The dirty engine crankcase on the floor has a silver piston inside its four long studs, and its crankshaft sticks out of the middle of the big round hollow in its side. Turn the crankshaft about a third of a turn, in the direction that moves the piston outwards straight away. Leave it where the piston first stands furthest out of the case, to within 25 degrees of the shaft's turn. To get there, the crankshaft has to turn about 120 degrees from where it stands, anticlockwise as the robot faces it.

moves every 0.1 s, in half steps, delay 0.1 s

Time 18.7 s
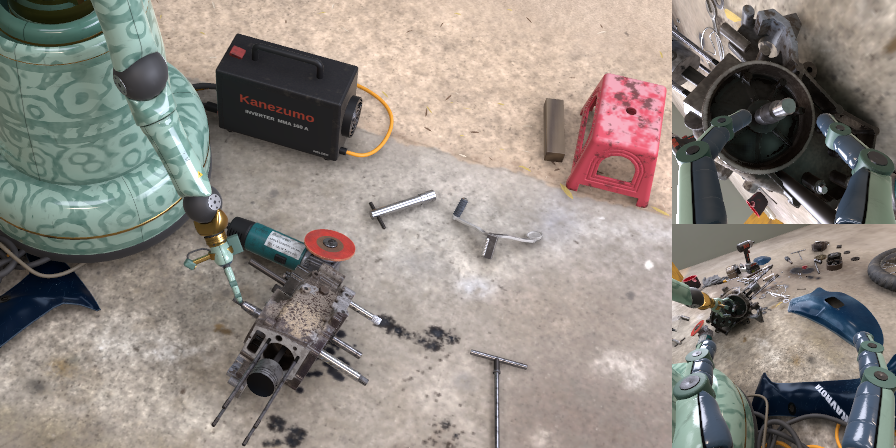C552 R336836532578524442438516423083t500450596i500549597e321803613 L473893513535575443483564575042t500527597i500474597e435808564

L482484510498500502500i500499500e551490552
L479488517e538490541
L486486511
L492484508
L490476510
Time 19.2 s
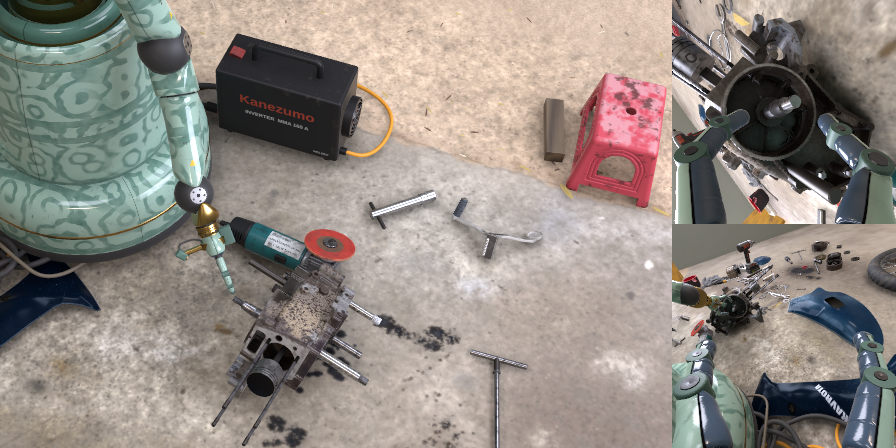C552 R336836532578524442438516423083t500450596i500549597e321803613 L469888515535574442483565574044t500527597i500473597e445806577

L480456519
L471442527
L470440529
L475448524
L483462516500500502500
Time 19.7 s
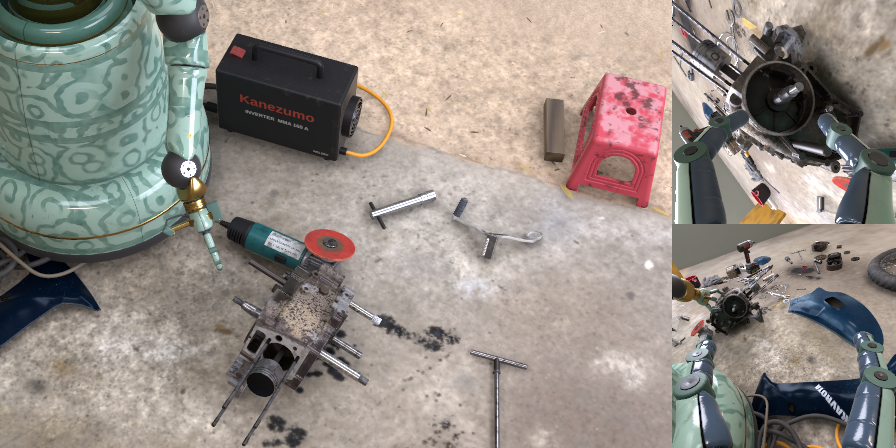C552 R336836532578524442438516423083t500450596i500549597e321803613 L463875521535574443483565574044t500527597i500473597e451800593

L490476510
hold
L498496502
hold
hold
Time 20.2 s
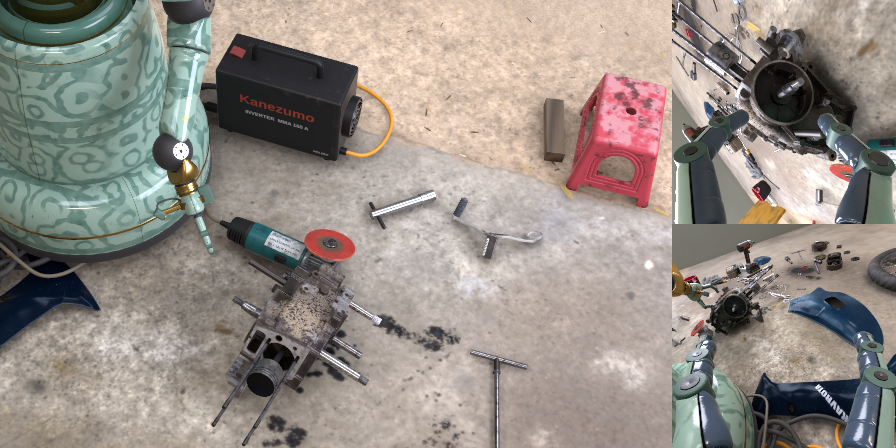C552 R336836532578524442438516423083t500450596i500549597e321803613 L461871523534575443482565574044t500527597i500473597e452798595

hold
hold
L502500500
hold
hold
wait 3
